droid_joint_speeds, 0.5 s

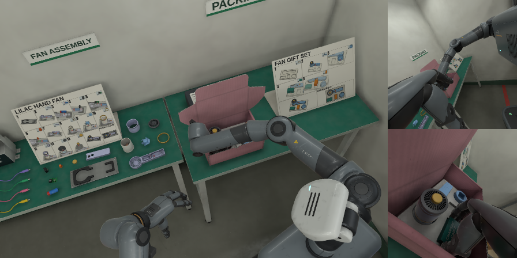R joints 92 20 -108 60 101 -92 161, 629 -104 798, 1 8 -100, -31 -95 -8, 55, tips 17 10 124, 27 81 125, 6 82 125, -14 43 56. L joints -22 85 51 129 142 -76 -26, 362 246 1092, -9 -28 -96, -38 90 -23, 96, tips 17 13 122, 29 -106 123, 6 -107 125, -18 -107 121. Torso joints 585. Base. Camera 20 300 2004, 52 -25 -81, -56 -82 -10

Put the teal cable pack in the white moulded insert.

[0.00, 0.00, 0.00, 0.00, 0.00, 0.00, 0.00, 0.32, -0.002, -0.032, 0.002, 0.000, 0.022, 0.002, 0.000, 0.022, 0.002, 0.000, 0.000, 0.000, 0.00, 0.00, 0.00, 0.00, 0.00, 0.00, 0.00, 0.00, 0.000, 0.000, 0.000, 0.000, 0.000, 0.000, 0.000, 0.000, 0.000, 0.000, 0.000, 0.000, 0.000, 0.000, 0.000, 0.000]
